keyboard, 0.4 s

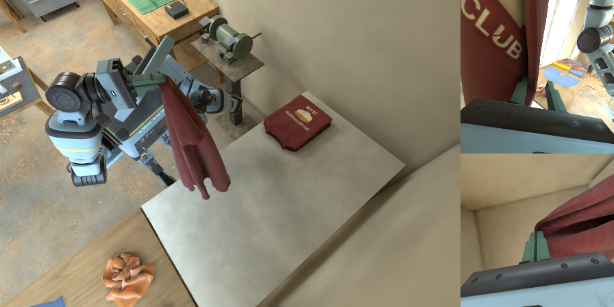R -192 377 407, 98 7 17, -6 100 -3, 2. L -237 757 480, -28 8 -96, -96 1 28, 35. Base. Camera 1215, -6 88 48, 100 7 0

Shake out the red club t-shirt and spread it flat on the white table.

R> x2
